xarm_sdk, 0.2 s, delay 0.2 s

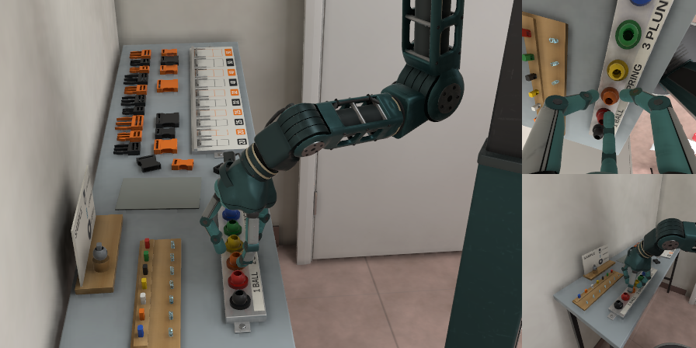R 270 228 45, 10 11 -99, -95 -28 -12, 36, tips 0 -26 152, 24 14 153, -23 13 153. Base. Camera -186 1033 738, 39 -77 -51, -89 -46 0
arm.set_servo_cartesian([269.5, 227.6, 45.2, -172.8, 4.6, -73.1])
arm.set_gripper_position(209)
arm.move_thumb(0.0, -26.2, 152.4)
arm.move_index(23.6, 13.6, 152.9)
arm.move_middle(-22.5, 13.0, 152.5)
base.move(0.0, 0.0, 0.0)

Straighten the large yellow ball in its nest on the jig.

arm.set_servo_cartesian([267.2, 225.3, 69.2, -172.8, 4.4, -73.0])
arm.set_gripper_position(206)
arm.move_thumb(0.0, -25.9, 152.3)
arm.move_index(22.7, 12.8, 152.8)
arm.move_middle(-22.9, 12.7, 152.5)
base.move(-0.3, 0.0, 0.0)
